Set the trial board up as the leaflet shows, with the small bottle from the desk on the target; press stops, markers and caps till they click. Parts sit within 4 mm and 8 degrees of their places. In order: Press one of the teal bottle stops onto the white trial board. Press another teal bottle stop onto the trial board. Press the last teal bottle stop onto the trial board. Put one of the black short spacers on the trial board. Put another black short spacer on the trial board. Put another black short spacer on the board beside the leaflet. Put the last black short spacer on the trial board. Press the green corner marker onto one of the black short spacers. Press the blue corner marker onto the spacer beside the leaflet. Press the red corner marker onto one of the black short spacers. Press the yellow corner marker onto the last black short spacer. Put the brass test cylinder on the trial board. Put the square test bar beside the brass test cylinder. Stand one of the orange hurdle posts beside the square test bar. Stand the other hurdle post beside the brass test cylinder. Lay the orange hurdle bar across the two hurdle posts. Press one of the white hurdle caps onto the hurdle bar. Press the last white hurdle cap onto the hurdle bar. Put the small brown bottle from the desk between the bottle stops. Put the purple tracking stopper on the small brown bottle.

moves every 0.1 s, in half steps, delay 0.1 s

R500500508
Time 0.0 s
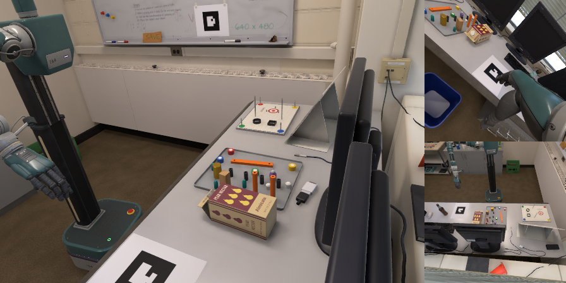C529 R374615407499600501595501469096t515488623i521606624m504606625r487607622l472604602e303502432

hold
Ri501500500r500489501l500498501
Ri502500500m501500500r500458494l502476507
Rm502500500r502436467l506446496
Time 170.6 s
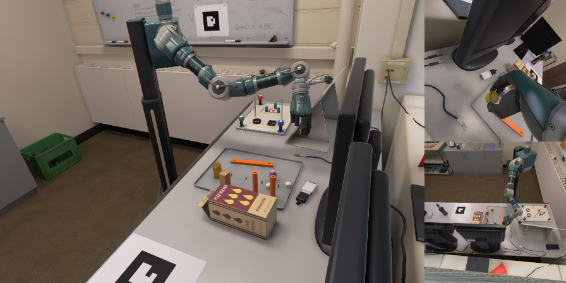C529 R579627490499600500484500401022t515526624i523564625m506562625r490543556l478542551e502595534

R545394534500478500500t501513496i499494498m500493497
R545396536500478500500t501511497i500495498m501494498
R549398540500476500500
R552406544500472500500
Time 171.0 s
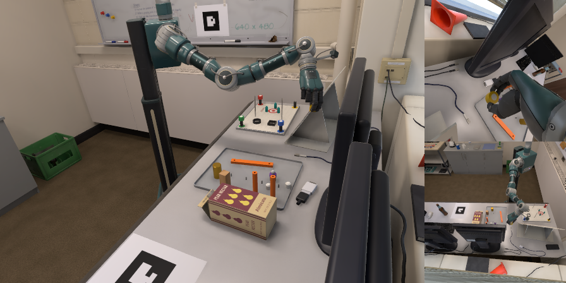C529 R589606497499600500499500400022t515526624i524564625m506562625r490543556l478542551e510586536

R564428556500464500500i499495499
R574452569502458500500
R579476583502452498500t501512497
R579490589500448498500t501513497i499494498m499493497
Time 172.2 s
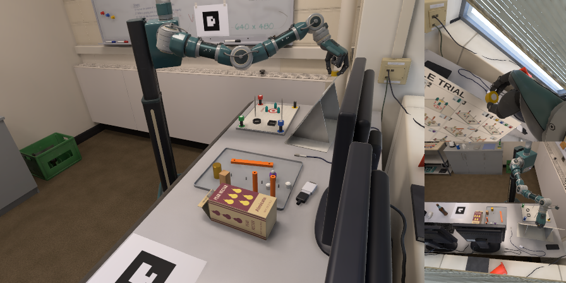C529 R626593549498600499586501448022t516526624i524564625m506562625r490543556l478542551e526571558

R506500618500442498500t501516496m499492497
R500498618500444500500
R490508620502446500500
R484516617502448500500t501514496i499494498m500494497
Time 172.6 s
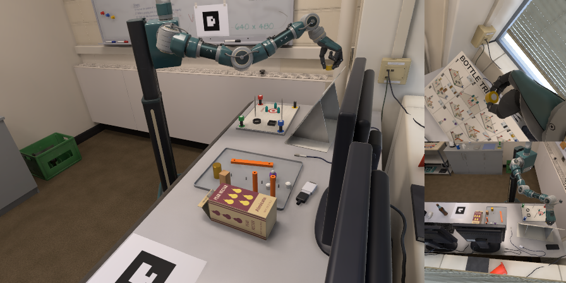C529 R627593573499600499599501485021t516526624i524564625m506562625r490543556l478542551e526574564

R478540607502452500500t501512497i499495499m500494498
R476560597500458500500t501514496i499494498m500494497
R475580587500464500500t501515496i499493498m500493497
R473584581500466500500t500511498i499495499m500494498
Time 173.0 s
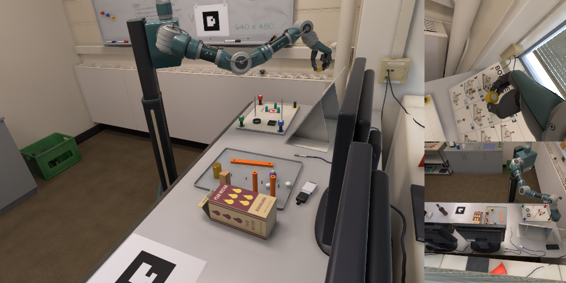C529 R623602593499600499599501517022t516526624i524564625m506562625r490543556l478542551e525580569

R469586577502468500500m500495498
R467586577502468500500
R465584577502468500500t501511497
R465584579500468500500
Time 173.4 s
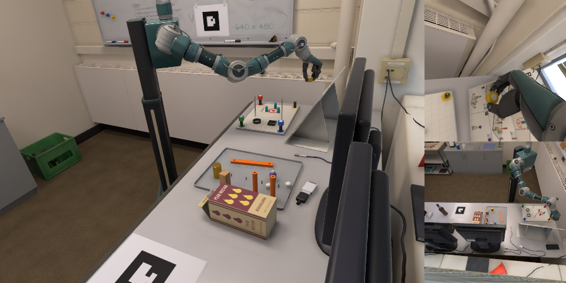C529 R618619609499600499592501539022t515526625i524564625m506562625r490543556l478542551e520590574

R461584577500470500500
R459584575500472500500
R464582565500476500500
R470580555500480500500
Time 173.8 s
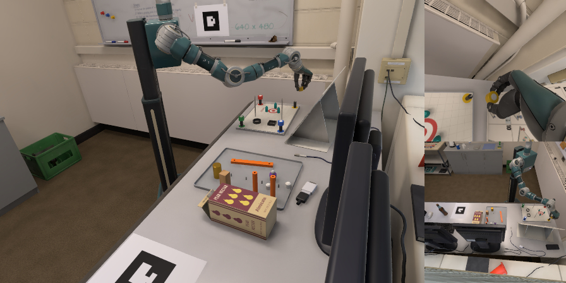C529 R610636623499600499582501557022t515526624i524564625m506562625r490543556l478542551e516597579

R479566533500486498500
R487548518
R494524506
R496508504502500500500
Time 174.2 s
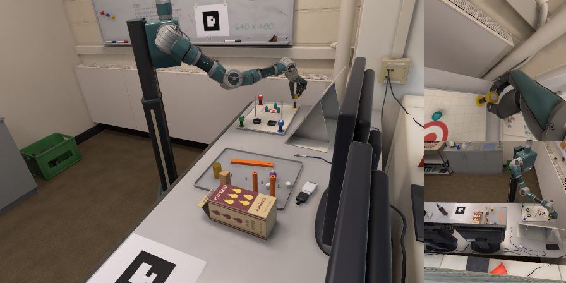C529 R607649629500600499577500563022t515526624i524564625m506562625r490543556l478542551e513601583

hold
hold
hold
R500502500502500506500
R502504500504500512500
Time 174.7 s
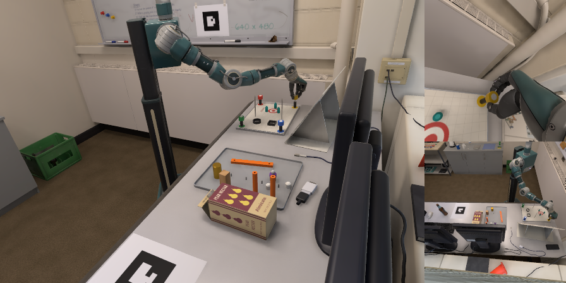C529 R607649630500600500577500563022t515526624i524564625m506562625r490543556l478542551e513601583

R502504502504500510500
R498504504
R496506502
R496508502
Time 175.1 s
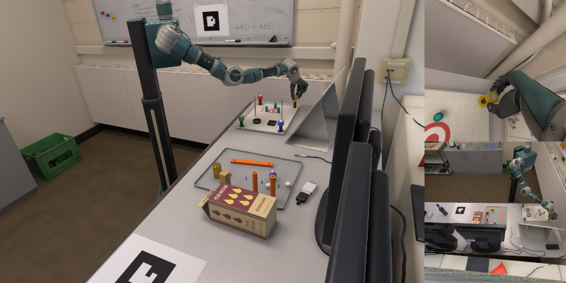C529 R607650630494600502577503563022t515526624i524564625m506562625r490543556l478542551e515598584

hold
hold
R498498500
hold
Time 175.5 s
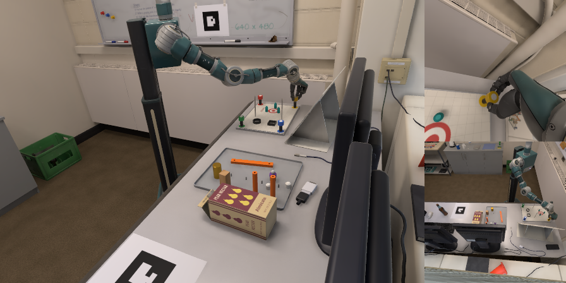C529 R607652630494600502577503563022t515526624i524564625m506562625r490543556l478542551e515598585

hold
hold
R498504502t500514497i499493498m500493498
R498510500t501522493i498489496m500490495
R498516502t501524492i498488496m500488495
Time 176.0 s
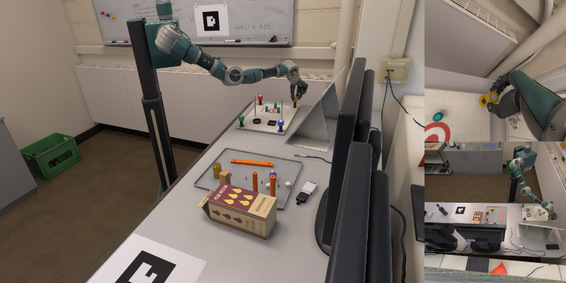C529 R607652630494600502577503563022t515526624i524564625m506562625r490543556l478542551e515598585

R498518502t502525492i498487496m500487495
R496518500
R496522500t502529490i498486496m499487495
R496524500500500502500t503533488i498485495m499486494
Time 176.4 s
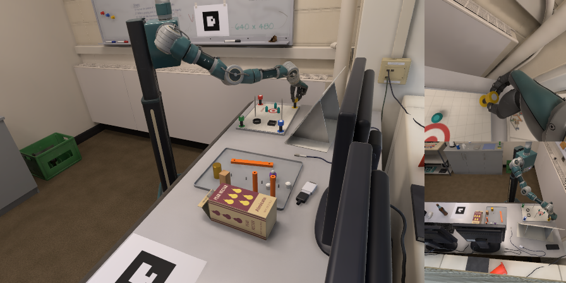C529 R608654630495600503577502563020t515526624i524562625m506561625r490543556l478542551e516597586

R494526500t504536485i498484494m499485493
Rt504537485
R494522500m499485493
R494514500
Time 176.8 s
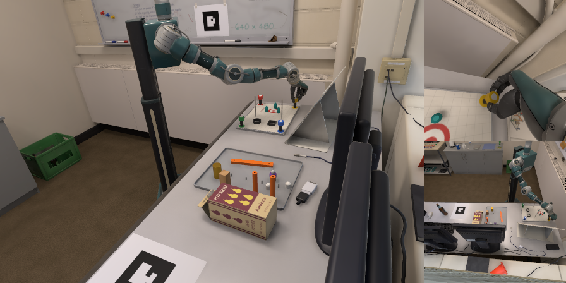C529 R608654630495600503577502563019t515526624i524562625m506560624r490543556l478542551e516597586

R494506500
R494500500
R496496500
R496494500
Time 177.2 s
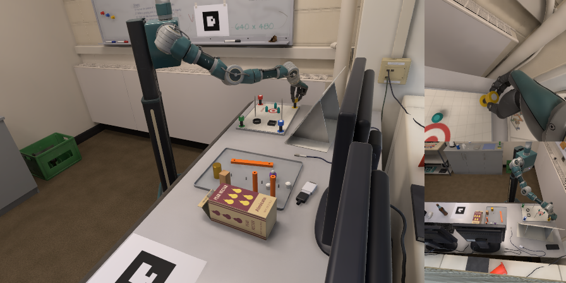C529 R608654630494600503577503563019t515527624i525562625m505559625r490543556l478542551e516597586

hold
hold
R498498502t503528490i497487496m500488494
R498500500t501510498i499496499m500496498
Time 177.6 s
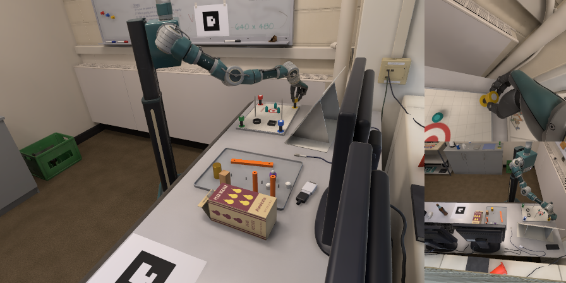C529 R607654630494600503577503563019t515527624i525563625m505560625r490543556l478542551e515598585

Rt500499500i500501500m500501500
Rt500499500
Rt500499500i500502500m500502500
R498494500t500498500i500502500m500503500
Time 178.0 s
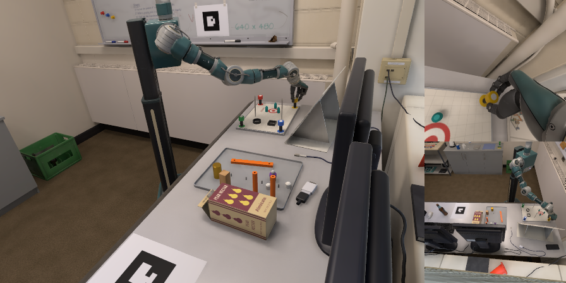C529 R608654630494600503577503563023t516524625i525564625m504561625r490543556l478542551e516598585

R494472500t499496499i500506500m500508500r500499501l500499501
R488446494500502500500t499491499i500511500m501513500r500500503
R473428475500508500500t500489500i499515500m501516500r500498506l501498505
R458424454500512500500t500492500i499510500m501512500r500499503l501499503e472536439
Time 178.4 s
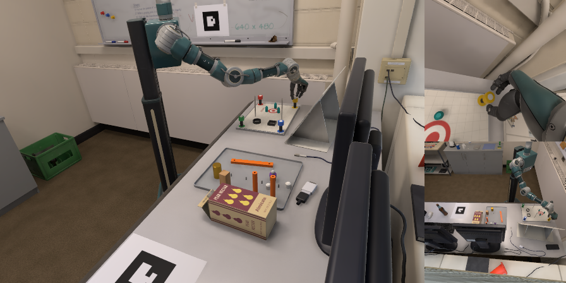C529 R607647628494600503578503563039t515518624i525573625m505571625r490543558l478541552e515599583

R444428434498516498500m501507500r500497504l500499503e467534413
R437436426498520500500t500499500r500498504l500499504e461528409
R433444422500522500500
R433448422500522500500l501500504
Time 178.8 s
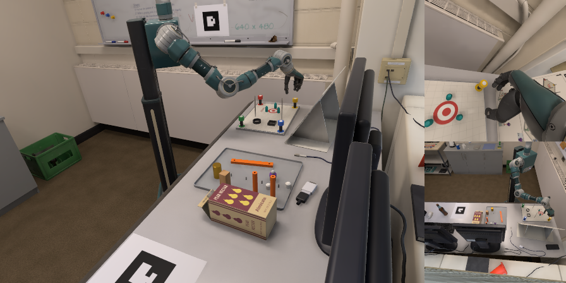C529 R596634615496600502585502553053t515513624i524581625m506581625r490539564l478539557e508606568

R429458417500520502500r500501501
R427470413500522502500r500501501
R425486409500524502500
R425498407498524500500r500500501
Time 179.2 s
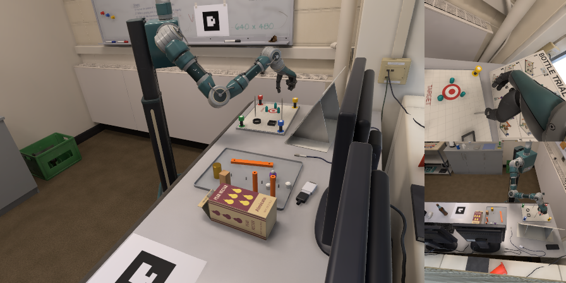C529 R582626598497600503592502539053t515513624i524581625m506581625r490540565l479539560e497611554

R425504407498524500500
R425508409498524500500
R425510409498524502500
R425514409498524502500
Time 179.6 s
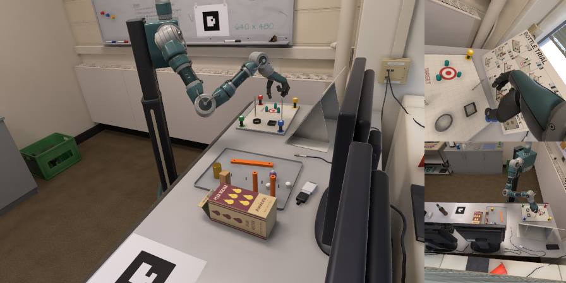C529 R568627579498600503597501523053t515513624i524581625m506581625r490540566l479539560e482615541

R425514409500522500500
R425514411500522500500
R425512409498524500500e403498466
R425514411498524500500
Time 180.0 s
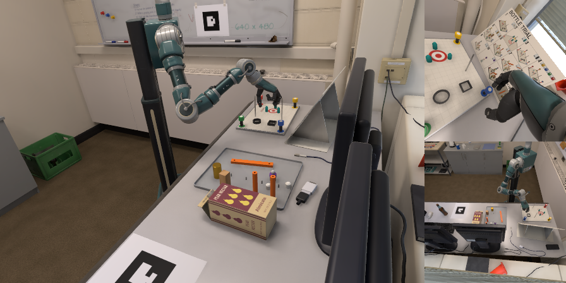C529 R555630563498600503600501509053t515513624i524581625m506581625r490540566l479539560e463616530

R425514411498524500500
R425514411498524500500
R427514409498524502500
R425514411498522502500
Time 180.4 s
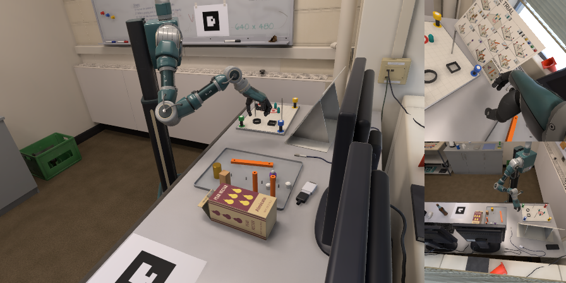C529 R539633542499600503600501490053t515513624i524581625m506581625r490540566l479539560e443615526

R425514409498522500500
R425514411498524500500
R427514411498524500500
R427514411496524500500
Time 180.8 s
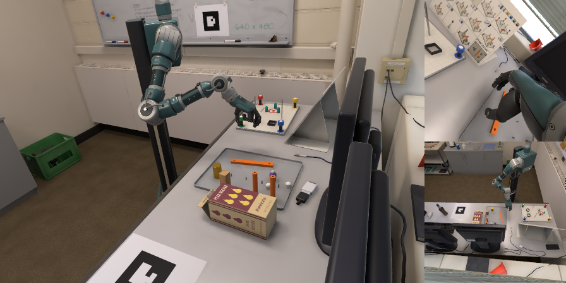C529 R525636524500600502597501474053t515513624i524581625m506581625r490540566l479539560e425612528

R425514411498524500500
R425512409498524502500
R427514409498524502500
R427514411498524502500
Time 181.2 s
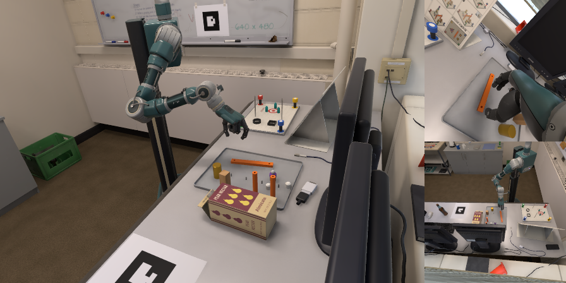C529 R512638507500600502592501461053t515513624i524581625m506581625r490540566l479539560e411610532

R427514411498524500500
R429514413498522500500
R437524422498520500500
R448536436498518502500
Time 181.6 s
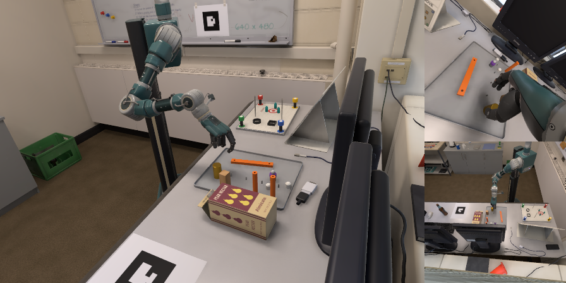C529 R496642487500600501584501445053t515513624i524581625m506581625r490540566l479539560e404608536

R467542459498512502500
R485538479498506500500
R494524496
hold
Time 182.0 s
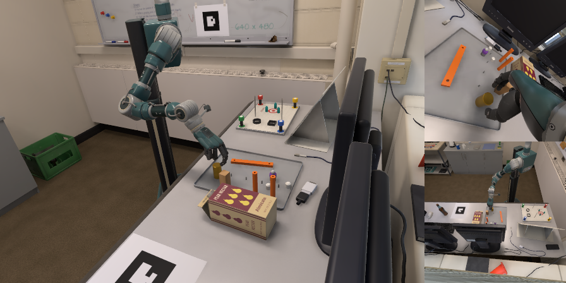C529 R490649479500600500580501439053t515513624i524581625m506581625r490540566l479539560e402608538

hold
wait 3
R506500502
hold
hold
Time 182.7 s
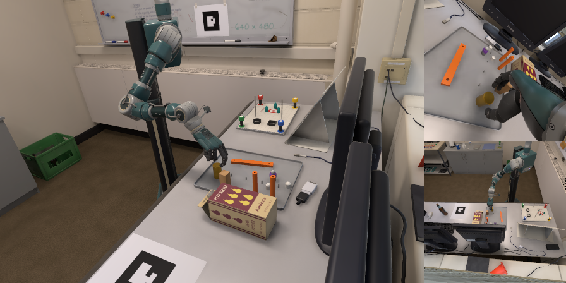C529 R490650479500600500579500439053t515513624i524581625m506581625r490540566l479539560e402609539

hold
R502518502t500502500i500498500m500499500
R502536502t500505500i500495500m500495500
R500542502t500505500
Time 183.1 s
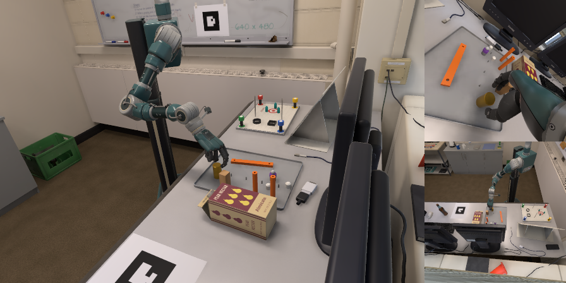C529 R490651479500600500580500439053t515513624i524580625m506581625r490540566l479539560e403609539

R500532502t500505500i500495500m500495500
R500518502t500504500i500495500m500496500
R500508502t500504500i500495500m500496500
Rt500504500i500495500m500496500
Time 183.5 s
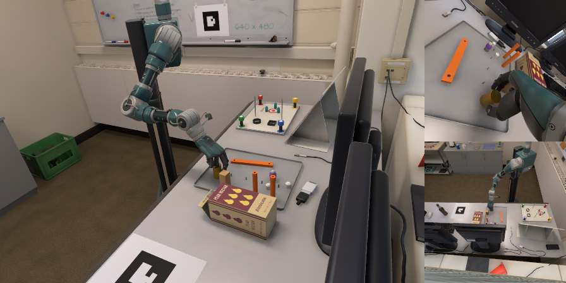C529 R490658479500600500579500439039t515519624i524573625m506574625r490540566l479539560e403611541

Rt500504500i500495500m500496500
Rt500504500i500496500m500496500
Rt500504500i500495500m500496500
Rt500499500i500501500m500496500
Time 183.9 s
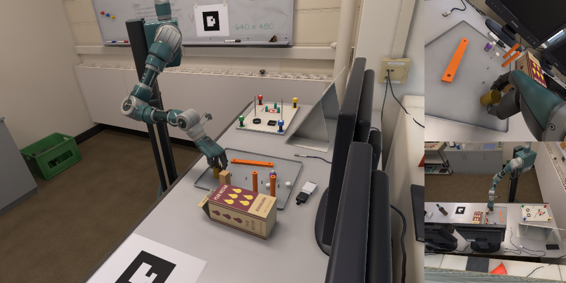C529 R490658479500600500579500439031t515522624i524568625m506569625r490540566l479539560e403611541

Ri500501500m500496500
Rt500504499i499497499m500499499
Rt501512498i499493499m500496499r500501498l500500498
Rt501513497i499492498m500496498r500500497
Rt501514497m500494498l501500497
Rt501514497i499492498r500500497
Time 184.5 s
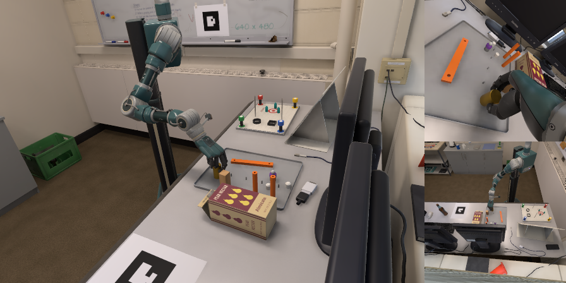C529 R490658479500600500579500439028t515524624i524567625m506567625r490540564l479539558e403611541

Rr500500497l501501497
Rr500500497
R502486504r500500497l500500498
R506464508r500500497l500500498
R515448525500494500500t501515497m500494498l500500498
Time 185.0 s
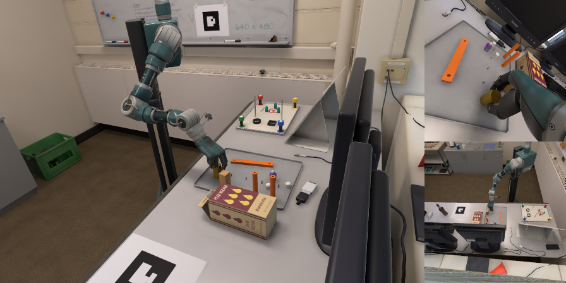C529 R490658479500600500579500439028t515524624i524567625m506567625r490540561l479540555e403611541

R526446551500484500500t501517496i499491498m500493498r500501498l500501498
R537458577500476500500t501519495i499490497m500492497l500501498
R549474596498472500500i498489497m500491497r499501498
R554486604500470500500t502519495i498489497r499501499
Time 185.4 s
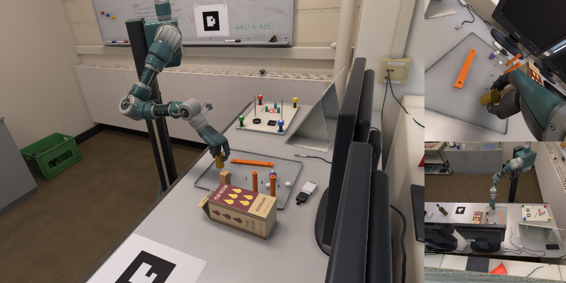C529 R494649488500600500585500447028t515524624i524567626m506567625r491541558l479541552e402609540

R556492606500468500500l500501499
R554492606500468500500
R554492608500468500500r500502499
R554490608502468500500
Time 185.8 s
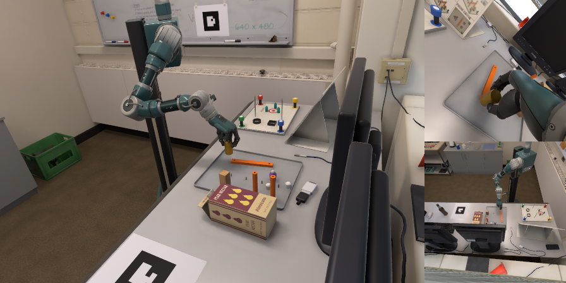C529 R505647509499600499594500466028t515524624i524567625m507567625r490542557l478542551e404610539

R554490606502468500500
R554492606502468500500
R554492608500468500500
R554490608500468500500e558524492
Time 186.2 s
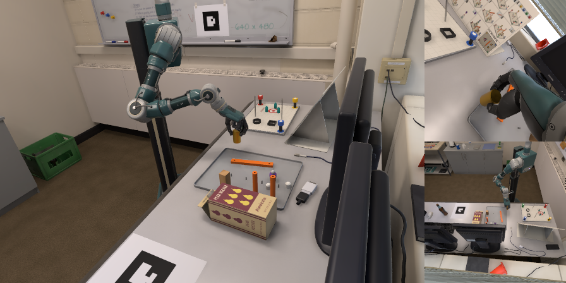C529 R516646530499600500599501487028t515524624i524567625m507567625r490543556l478542551e411613537

R552490606500470500500e566524494
R552490606502470500500
R552490608502468500500
R554490608502468498500
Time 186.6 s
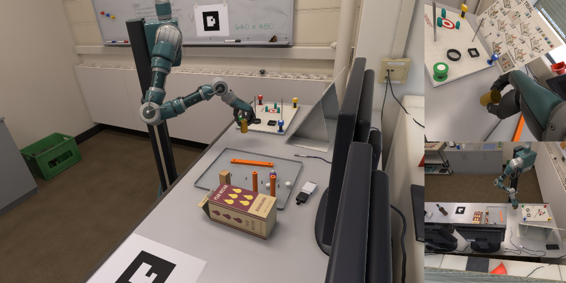C529 R526645551499600499600501508028t515524624i524567625m507567625r490543556l478542551e425618535

R552490606500468498500
R552490606500468498500
R552492606500468500500e591520527
R548500600502472500500
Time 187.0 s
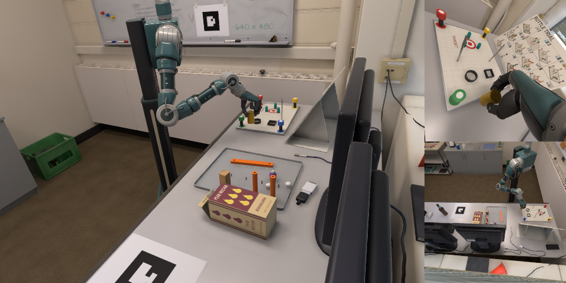C529 R537643572500600499595500531028t515524624i524567625m507567625r490543556l478542551e442622536

R541514588502474500500
R528526563502482498500
R515534537502490498500
R503528516
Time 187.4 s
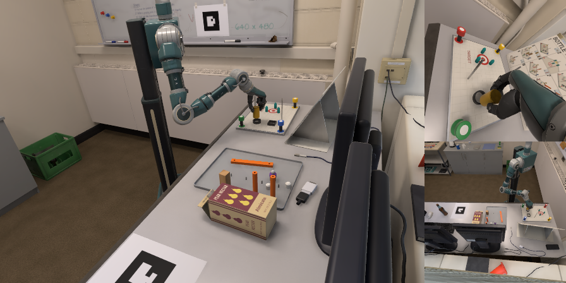C529 R546646589500600499588501547028t515524624i524567625m507567625r490543556l478542551e455625543

R500514506500498500500
hold
hold
hold
